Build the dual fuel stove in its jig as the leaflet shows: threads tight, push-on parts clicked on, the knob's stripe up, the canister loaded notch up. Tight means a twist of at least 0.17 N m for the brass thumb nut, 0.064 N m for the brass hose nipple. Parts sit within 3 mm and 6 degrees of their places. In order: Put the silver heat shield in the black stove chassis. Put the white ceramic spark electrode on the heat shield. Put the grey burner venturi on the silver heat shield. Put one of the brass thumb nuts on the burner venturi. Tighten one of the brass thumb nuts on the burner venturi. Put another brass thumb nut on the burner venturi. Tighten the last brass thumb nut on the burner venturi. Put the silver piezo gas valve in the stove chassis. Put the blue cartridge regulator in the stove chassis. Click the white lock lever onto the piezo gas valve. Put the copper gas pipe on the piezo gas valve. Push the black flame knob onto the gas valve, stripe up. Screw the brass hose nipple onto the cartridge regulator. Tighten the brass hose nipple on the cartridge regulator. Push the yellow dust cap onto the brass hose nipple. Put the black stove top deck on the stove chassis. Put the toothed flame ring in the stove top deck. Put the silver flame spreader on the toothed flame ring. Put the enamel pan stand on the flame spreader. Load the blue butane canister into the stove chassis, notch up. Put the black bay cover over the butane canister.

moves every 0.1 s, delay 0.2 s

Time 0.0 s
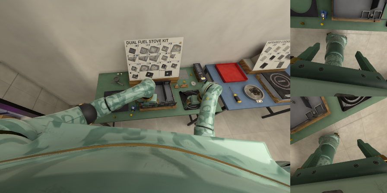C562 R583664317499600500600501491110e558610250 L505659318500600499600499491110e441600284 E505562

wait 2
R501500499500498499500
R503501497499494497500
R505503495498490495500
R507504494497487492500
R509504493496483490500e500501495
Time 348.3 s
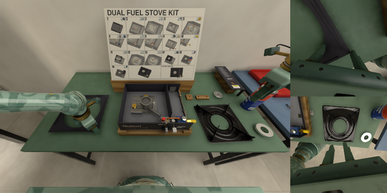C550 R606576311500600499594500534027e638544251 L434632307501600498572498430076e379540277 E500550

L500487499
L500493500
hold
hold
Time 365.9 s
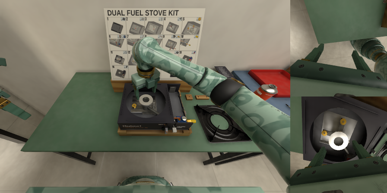C550 R502596333501600500587499550081e566560305 L394575295500600499594499466087e363538232 E500550

R538500509504510500500e532502496
R551500513505514499500e542501492
R561499515506517499500e547501488
R564499516506518499500e547501485
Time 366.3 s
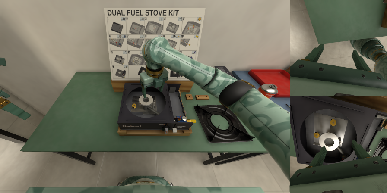C550 R513596336501600505592497540078e573560304 L394575295501600499594499466087e363538232 E500550

R566500516506519499500e545501483
R565499517506518499500e541501481
R565499516506518499500e537501480
R565499516506518499500e533502479
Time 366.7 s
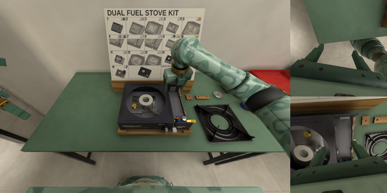C550 R540596343504599513599494514078e593561298 L394575295501600499594499466087e363538232 E500550

R565500516506518499500e529502479
R566500516507519498500e525502479
R565505515507519498500
R563510515507518499500
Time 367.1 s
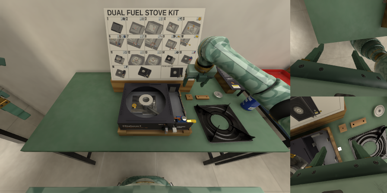C550 R568596350509598519599493487078e608562289 L394575295500600499594499466087e363538232 E500550

R560519515506518499500
R557528514507519499500
R553535513507519498500
R552538513507518498500
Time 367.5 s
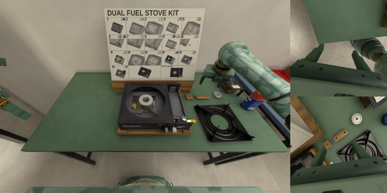C550 R594602357517596524591494460078e615564281 L394575295500600499594499466087e363538232 E500550

R549538512507517499500
R546536511507516499500
R535527508505512499500
R522518505504508499500
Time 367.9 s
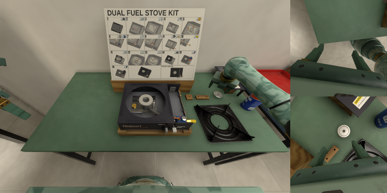C550 R615617362525593527578497437078e617569277 L394575295500600499594499466087e363538232 E500550

R509509503
R502503501
hold
R499500500500500500500
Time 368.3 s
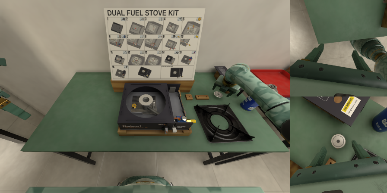C550 R624624364529591528571499429078e615571277 L394575295500600499594499466087e363538232 E500550

R499500500
hold
R500503501
R502507502
